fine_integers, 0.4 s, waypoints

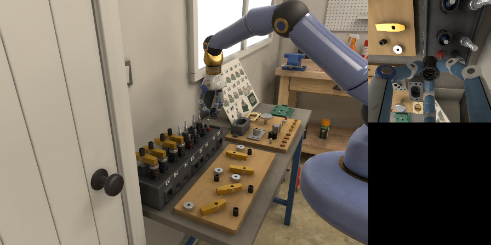R 602 -129 185, -1 -1 -100, 90 -44 -1, 24, tips 0 -19 145, 18 10 145, -18 10 145. Base. Camera 141 823 594, 49 -77 -40, -85 -52 -3
60215,-12885,18509,26625,16661,-263,2406,0,-1927,14530,1757,1012,14522,-1779,1028,14533,0,0,0

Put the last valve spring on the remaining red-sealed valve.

63112,-13815,18682,26621,16479,-148,948,0,-156,13649,-645,-182,13122,620,-370,13034,11,-7,0
